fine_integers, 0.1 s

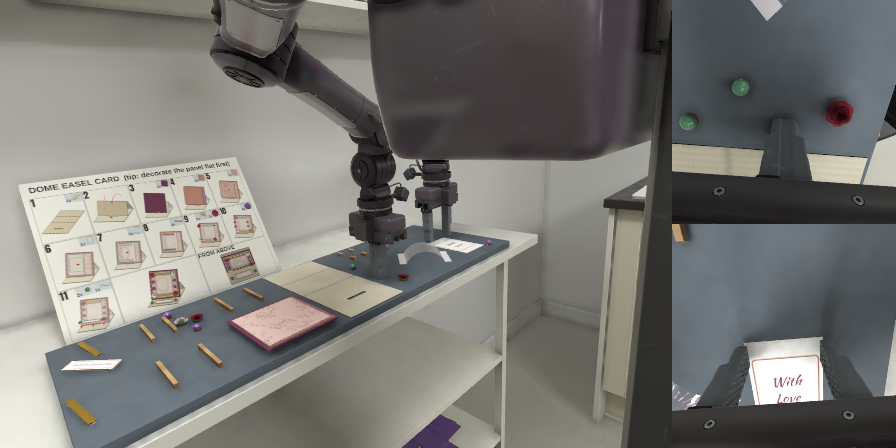R 450 -416 938, 0 0 -100, 0 -100 0, 61. L 403 -155 928, 0 0 -100, -100 0 0, 0. Base. Camera -128 386 1221, 75 -62 -24, -65 -75 -8
45037,-41646,93847,31378,-17,11,6124,40265,-15506,92799,-22206,22220,-6,0,0,0,0

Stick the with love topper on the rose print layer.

45059,-41697,93441,31383,-14,-18,8141,40195,-15488,91826,-22221,22233,14,0,-20,1,-2
